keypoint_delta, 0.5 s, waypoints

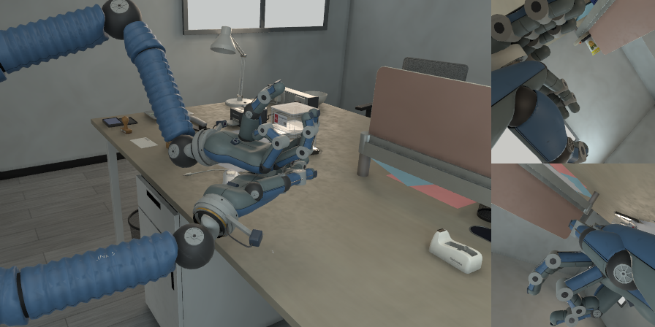R 74 271 895, 28 -86 43, 44 51 74, 46, tips 92 165 119, 46 229 154, 8 245 161, -31 233 153. L 101 221 886, 45 -83 -32, -71 -55 43, 64, tips 27 -30 198, 41 -120 200, 11 -120 199, -18 -64 107. Camera 625, 1 37 93, 100 -2 0

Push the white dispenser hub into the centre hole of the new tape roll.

R503483510507500492501493488t500500500i500500500m500495507r501495507 L500531496494499510492486512t500500500i500500500m500500500r500500500
